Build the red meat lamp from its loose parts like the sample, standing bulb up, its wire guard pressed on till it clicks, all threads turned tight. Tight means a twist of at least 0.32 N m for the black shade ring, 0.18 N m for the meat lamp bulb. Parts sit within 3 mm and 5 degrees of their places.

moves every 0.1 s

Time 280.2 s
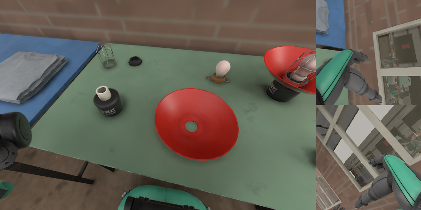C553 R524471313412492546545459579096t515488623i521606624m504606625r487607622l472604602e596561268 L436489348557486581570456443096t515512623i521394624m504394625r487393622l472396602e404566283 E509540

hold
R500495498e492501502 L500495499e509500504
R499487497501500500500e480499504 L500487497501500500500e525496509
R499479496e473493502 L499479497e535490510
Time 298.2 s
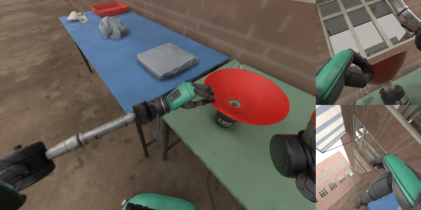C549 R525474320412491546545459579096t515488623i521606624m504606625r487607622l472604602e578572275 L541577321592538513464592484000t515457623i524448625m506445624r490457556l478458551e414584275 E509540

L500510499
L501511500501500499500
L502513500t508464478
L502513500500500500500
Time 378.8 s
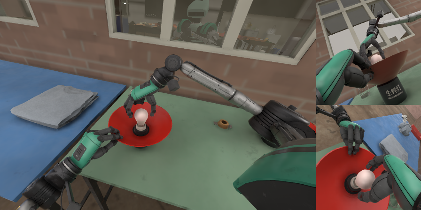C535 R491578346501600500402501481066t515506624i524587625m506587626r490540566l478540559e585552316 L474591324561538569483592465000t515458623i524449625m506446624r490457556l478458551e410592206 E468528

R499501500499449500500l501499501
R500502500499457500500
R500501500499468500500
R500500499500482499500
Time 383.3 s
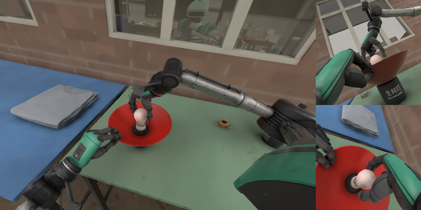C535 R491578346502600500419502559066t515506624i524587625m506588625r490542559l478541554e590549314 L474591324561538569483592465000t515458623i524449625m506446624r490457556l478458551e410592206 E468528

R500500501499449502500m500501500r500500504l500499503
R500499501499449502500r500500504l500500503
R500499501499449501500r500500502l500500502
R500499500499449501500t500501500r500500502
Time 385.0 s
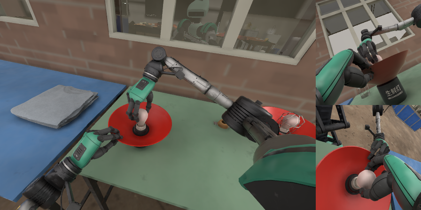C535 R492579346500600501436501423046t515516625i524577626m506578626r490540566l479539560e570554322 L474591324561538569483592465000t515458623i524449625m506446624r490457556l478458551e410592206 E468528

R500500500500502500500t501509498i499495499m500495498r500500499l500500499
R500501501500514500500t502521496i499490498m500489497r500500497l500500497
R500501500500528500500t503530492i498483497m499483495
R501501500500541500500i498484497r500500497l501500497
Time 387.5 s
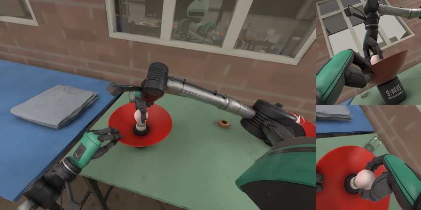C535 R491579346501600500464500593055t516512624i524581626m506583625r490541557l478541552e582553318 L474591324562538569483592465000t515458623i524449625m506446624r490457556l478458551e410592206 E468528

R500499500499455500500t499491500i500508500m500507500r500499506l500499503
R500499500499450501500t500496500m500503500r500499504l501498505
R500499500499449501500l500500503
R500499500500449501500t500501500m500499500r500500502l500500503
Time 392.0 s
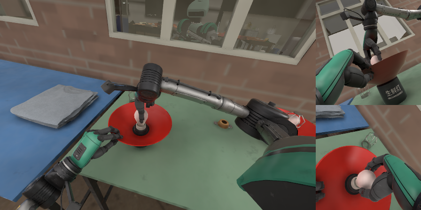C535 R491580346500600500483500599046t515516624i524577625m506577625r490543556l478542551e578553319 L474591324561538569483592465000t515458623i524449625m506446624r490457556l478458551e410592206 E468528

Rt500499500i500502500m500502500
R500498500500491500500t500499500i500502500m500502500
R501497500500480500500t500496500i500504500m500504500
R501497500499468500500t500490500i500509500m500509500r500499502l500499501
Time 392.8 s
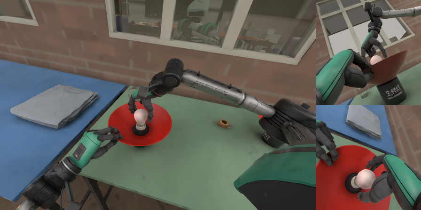C535 R491579346502600500421501561067t515505624i524587625m506587625r490541561l478540555e592548313 L474591324561538569483592465000t515458623i524449625m506446624r490457556l478458551e410592206 E468528

R500499501500450501500l501499503
R500499501500450501500r500500502
R500499501499450501500l500500501e475509513
R499500500499449501500
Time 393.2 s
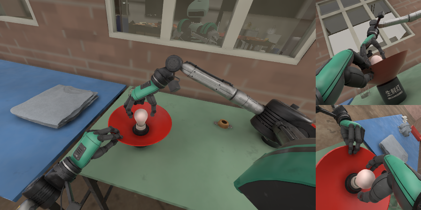C535 R492579346501600501402501481066t515506624i524587625m506587625r490540565l479539559e586551316 L474591324561538569483592465000t515458623i524449625m506446624r490457556l478458551e410592206 E468528

R499501500499450501500
R500502499499458500500
R500501499499469500500 Lm498523483
R500500500500482499500
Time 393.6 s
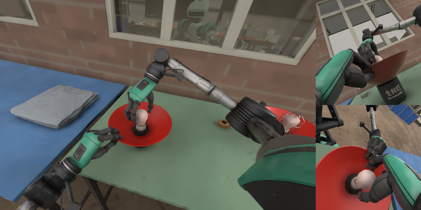C535 R491580346499600500432499427066t515506624i524587625m506587625r490540566l479539560e571554322 L474591324561538569483592465000t515458623i524449625m506446624r490457556l478458551e410592206 E468528

R500500500
hold
hold
R500500500500500500500t500502500i500498500m500498500
R499500500t500508500i500492500m500493500
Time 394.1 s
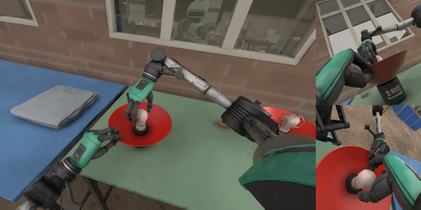C535 R491580346500600500436500423066t515506624i524587625m506587625r490540566l479539560e569554322 L474591324561538569483592465000t515458623i524449625m506446624r490457556l478458551e410592206 E468528

Rt500512500i500487500m500488500
R500500500t500512500i500488500m500488500
Rt500510500i500489500m500488500
R500500500500502500500t500503499i499497499m500498499
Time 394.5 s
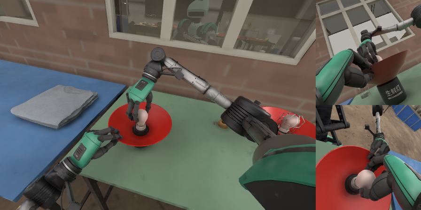C535 R491580346500600500436500423046t515515625i525577626m506577626r490540566l479539560e569554322 L474591324561538569483592465000t515458623i524449625m506446624r490457556l478458551e410592206 E468528

R501501500500514500500t501516497i498492498m500493497r500500498l500500498
R501501501500528500500t502529493i498488497m500488495r500500497e527497492
R501501500500541500500t503531492i498485497m500486495r500500497l501500497
R500501500501551500500t503531492i498483497m499484496r500500497
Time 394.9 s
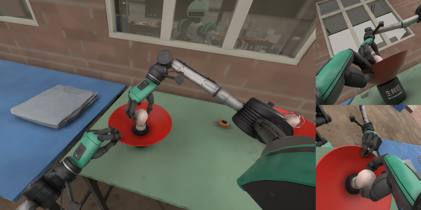C535 R491580346500600500412500452044t515517624i524577625m506577625r490540563l479539557e579553319 L474591324561538569483592465000t515458623i524449625m506446624r490457556l478458551e410592206 E468528

R500501500501555500500r500500497l501501498
R500501499500556500500r500500497l500500498
R500501499500555500500i498483497r500500497l500500498
R500502499501554500500
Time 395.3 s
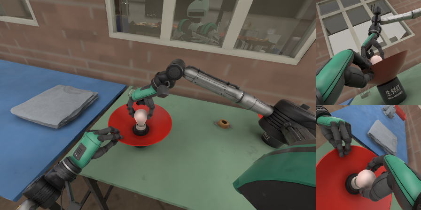C535 R491580346500600500405500532044t515517624i524576625m505576625r490540560l479540555e592549313 L474591324561538569483592465000t515458623i524449625m506446624r490457556l478458551e410592206 E468528

R500502499501554500500r500501498l500501498
R499502499500554499500e482508511
R499501500500551499500
R499501500501545499500t504531492r499501498l500501498
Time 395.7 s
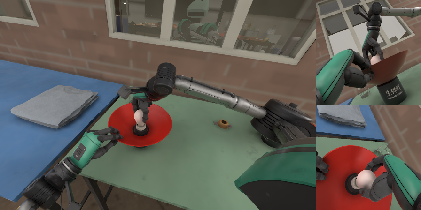C535 R491580346499600499456500590044t514517624i524576625m505576625r490541558l479541553e586551316 L474591324561538569483592465000t515458623i524449625m506446624r490457556l478458551e410592206 E468528

R499501499501529499500
hold
Rr500502499
hold
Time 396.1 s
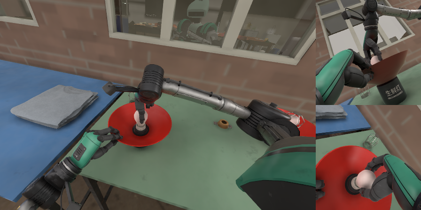C535 R491580346499600500480499598044t514517624i524576625m505576625r490542556l478541551e579554319 L474591324561538569483592465000t515458623i524449625m506446624r490457556l478458551e410592206 E468528

Rt503526494i499486497m500488496r500501500
Rt501510499i500495499m500495499r500499500
R500500499t500499500i500501500m500501500
R500499499t500499500m500501500
R500499500500499500500t500499500i500502500m500501500
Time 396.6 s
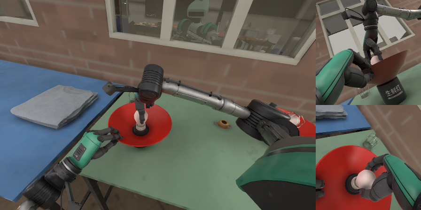C535 R491580346500600500480500598047t514515624i524578625m505578625r490542556l478541551e579554319 L474591324561538569483592465000t515458623i524449625m506446624r490457556l478458551e410592206 E468528

R500498500500491500500t500498500i500502500m500502500
R500497500499480500500t500495500i500505500m500505500r500499501l500500501
R501497500499467500500t501490500i500509500m501511500r500499502l501498503
R501499500500456501500t501493500i500507500m501508500r500499506l501498505
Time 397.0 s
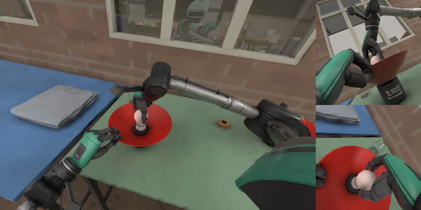C535 R491579346501600499452501588059t514510624i524584625m506584625r490541557l478541552e585551316 L474591324561538569483592465000t515458623i524449625m506446624r490457556l478458551e410592206 E468528

R501500500500451501500m501504500r500499504l500499503
R501499501499451501500r500501505l500500502
R500499501499451502500r500500505l500500502e504495498
R500499501499450502500
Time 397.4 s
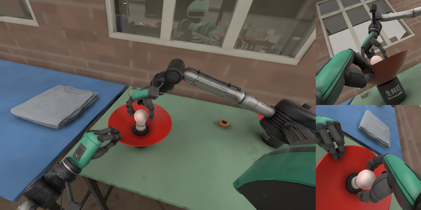C535 R491580346501600500405501533067t515506624i524587625m506588625r490541563l478540556e592548313 L474591324561538569483592465000t515458623i524449625m506446624r490457556l478458551e410592206 E468528

R501499502499450501500l500500502
R500500501499451501500
R500500500499451501500l500500502
R500501500499451501500
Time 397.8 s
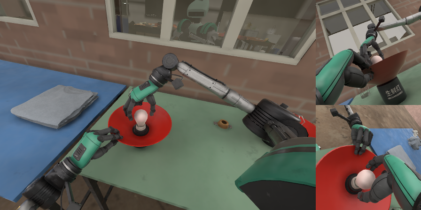C535 R491580346501600500405500469067t515506624i524587625m506588625r490540566l478539558e581553318 L474591324561538569483592465000t515458623i524449625m506446624r490457556l478458551e410592206 E468528

R500502500500459501500l501500501
R500501500500470500500
R500500500500484499500
hold
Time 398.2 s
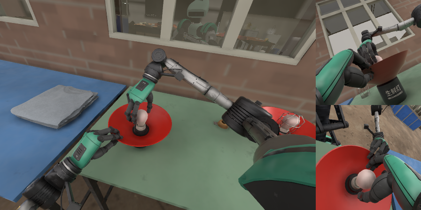C535 R491580346500600500436500423067t515506624i524587625m506588625r490540566l479539559e569554322 L474591324561538569483592465000t515458623i524449625m506446624r490457556l478458551e410592206 E468528

R500500499500499499500
hold
Rt500503500i500497500m500498500
Rt500508500i500492500m500492500
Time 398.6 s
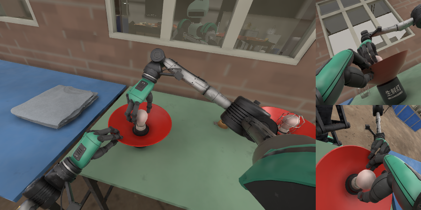C535 R491580346501600500437500423066t515506624i524587625m506588625r490540566l479539559e569554322 L474591324561538569483592465000t515458623i524449625m506446624r490457556l478458551e410592206 E468528

R500499500t500512500i500488500m500488500
Rt500512500i500488500m500488500
Rt500510500i500489500m500488500
Rt500502500i499498500m500498499
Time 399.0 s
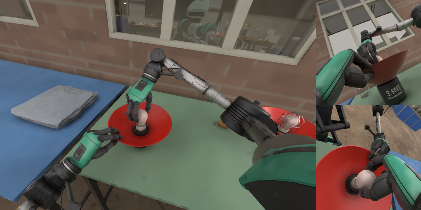C535 R491580346501600500437500423046t515515625i524576626m507577626r490540566l479539559e569554323 L474591324561538569483592465000t515458623i524449625m506446624r490457556l478458551e410592206 E468528

R501500500501502501500t501515497i499493498m500493497r500500498l500500499
R501500501501512500500t502527493i498488497m499488495r500500497l500500497e515498496
R501500500500526500500t503531492i498485497m499485495
R500500500500540500500t503531492i498482497m499482495r500500497l501500498
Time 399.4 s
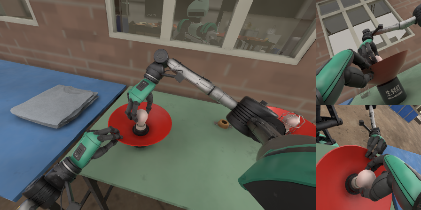C535 R491580346500600500423500436044t515517624i524576625m506577625r490540563l479540557e575554321 L474591324561538569483592465000t515458623i524449625m506446624r490457556l478458551e410592206 E468528

R500500500500550500500r500500497l501501498
R500501500501555500500l501501498
R500501500501556500500r500500497l500500498
R501501500501555500500t502532491l500500498
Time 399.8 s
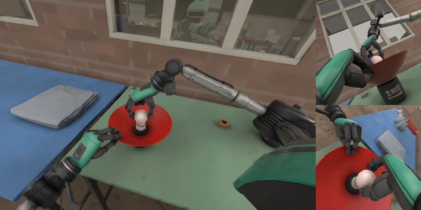C535 R491580346501600500400501499044t515517624i524576625m506576625r490540560l479540555e590550314 L474591324561538569483592465000t515458623i524449625m506446624r490457556l478458551e410592206 E468528

R500501500500554500500r500501497l500500498e510491495
R500501500500554500500
R500501499501555499500l500501498
R500501499501550499500r499501499
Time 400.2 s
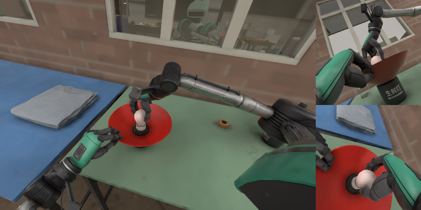C535 R491580346500600499438500579044t515517624i524575625m506577625r491541557l479541552e589549314 L474591324561538569483592465000t515458623i524449625m506446624r490457556l478458551e410592206 E468528

R499501500501543499500
R500501500501527499500
R500500500500511499500t504532491r500501499
hold
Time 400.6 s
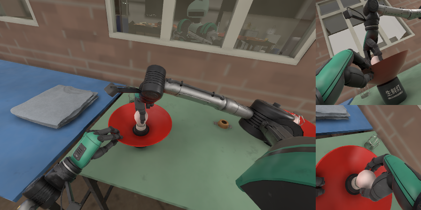C535 R491580346499600500475499597044t514517624i524575626m506577625r490542557l478541551e581553318 L474591324561538569483592465000t515458623i524449625m506446624r490457556l478458551e410592206 E468528

hold
Rt503527493i498486497m500486496
Rt501512498i499494499m500494499
R500499499t499500500i500501500m500501500
R500498499500498500500t500499500
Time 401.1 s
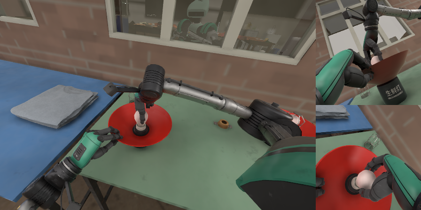C535 R491580346500600500476500597046t515516624i524576625m506577626r490542556l478541551e580553318 L474591324561538569483592465000t515458623i524449625m506446624r490457556l478458551e410592206 E468528

R500497500500490500500t500499500i500502500m500501500
R500497500500479500500t500498500i500502500m500502500
R501498500499466500500t500496500i500504500m500504500r500500501
R501499500499456500500t500491500i500509500m500509500r500498503l501498503
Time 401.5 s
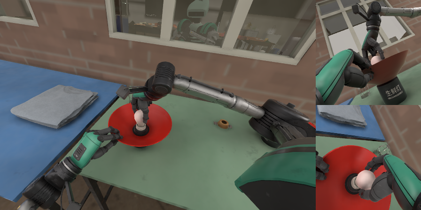C535 R491580346501600500448501585052t515513624i524579626m505580626r490542556l478541551e586551316 L474591324561538569483592465000t515458623i524449625m506446624r490457556l478458551e410592206 E468528

R501499500499452501500r500498506l500498505e523487488
R500499500499451502500t500496500i499505500m501504500r500499504l500499504
R500499501500451502500r500500503l500500502
R500500501500451501500r500500502l500500502
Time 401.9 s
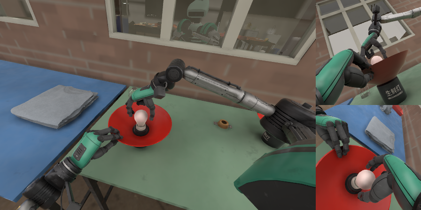C535 R491580346501600501402501520066t515506624i524587626m506587626r490541562l478539556e592548313 L474591324561538569483592465000t515458623i524449625m506446624r490457556l478458551e410592206 E468528

R500499500499451501500r500500502
R499499500499451501500r500500502
R499500500499451501500r500500502l501500502
R500502500499453500500r500500502
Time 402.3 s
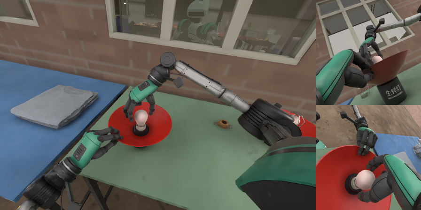C535 R491580346500600500414500449066t515506624i524587626m506587626r490540565l479539558e580553318 L474591324561538569483592465000t515458623i524449625m506446624r490457556l478458551e410592206 E468528

R500502500499461500500r500500502
R500501500500472500500l500500501e476499509
R500500500500485499500
hold
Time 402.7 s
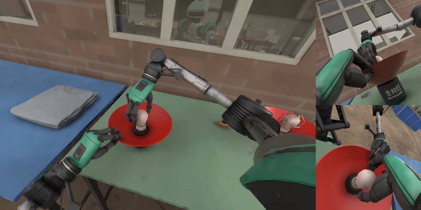C535 R491580346500600500437500422066t515506624i524587626m506587626r490540566l479539559e570553322 L474591324561538569483592465000t515458623i524449625m506446624r490457556l478458551e410592206 E468528

hold
hold
Rt500505500i500495500m500494500
R501499500t500511500i500490500m500489500
Rt500511500i500489500m500488500
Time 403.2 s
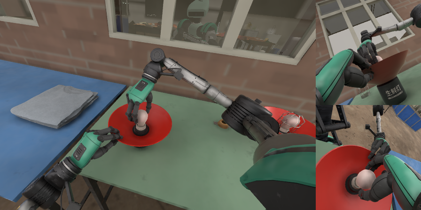C535 R491580346501600500437500423056t515511625i524582626m506581626r490540566l479539559e569553323 L474591324561538569483592465000t515458623i524449625m506446624r490457556l478458551e410592206 E468528

R501500500500501501500t500511500i500489500m500488500
R500500500t500510500i500499500m500500499
R500500500500502500500t501509499i499495499m500495498r500500499l500500499
R500501500500513499500t502521496i499489498m499489496r500500497l500500497
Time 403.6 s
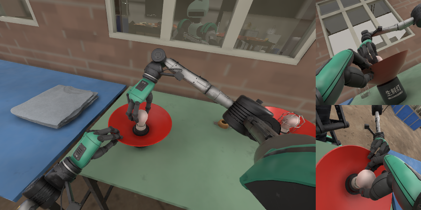C535 R491580346500600500433500425046t514516625i524577626m507578625r490540565l478539559e570553322 L474591324561538569483592465000t515458623i524449625m506446624r490457556l478458551e410592206 E468528

R500501500501527500500t503530492i498483497m499482495l501500497
R500501500501541500500m499484495r500500497
R500501500500551500500t503531491i498482496m500481495r500500497l501501498
R500501500500555500500l501501498
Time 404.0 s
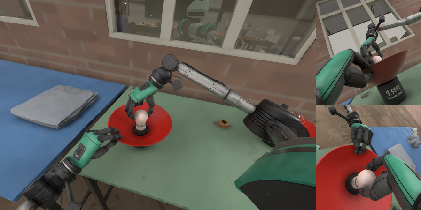C535 R491581346501600500402501481044t515517625i524576625m506577625r490540561l479540555e583552317 L474591324561538569483592465000t515458623i524449625m506446624r490457556l478458551e410592206 E468528

R500502500501556500500r500500497l500500498e533484484
R500502500501555500500t503532491l500500498
R501502500501553500500r500501497l500500498
R500502500501554500500
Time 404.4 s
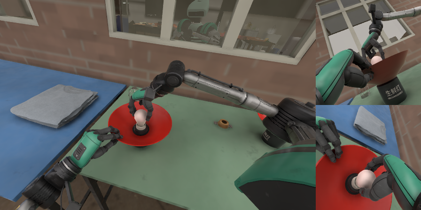C535 R491580346500600500419500558044t515517624i524576625m507576625r490541558l479540553e593547312 L474591324561538569483592465000t515458623i524449625m506446624r490457556l478458551e410592206 E468528

R500502499501554499500r500501498l500501498
R500502499501546499500
R500502500500534499500r499501498
R500502500500520499500
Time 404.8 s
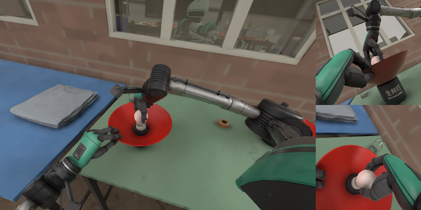C535 R491580346499600500466500594044t514517624i524575625m507576625r490542556l478541551e584552317 L474591324561538569483592465000t515458623i524449625m506446624r490457556l478458551e410592206 E468528

R500502500500509499500
R500502499500504499500
hold
hold
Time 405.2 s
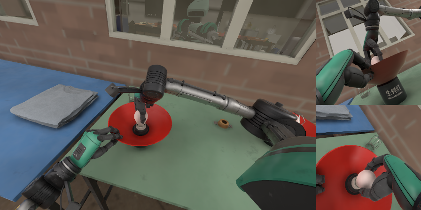C535 R491580346500600501472499596044t514517624i524575625m507576625r490542556l478541551e582553318 L474591324561538569483592465000t515458623i524449625m506446624r490457556l478458551e410592206 E468528

R500501500t503526493i498486497m499486496r500501500l500501500
Rt501510499i499495500m500494499
R501500500t500499500i500501500m500501500r500499500l500499500
R501499499500498500500t500499500i500501500r500499500l500499500
R500498500500488500500t500499500i500502500m500502500
R500497500499475500500t500499500i500502500m500502500
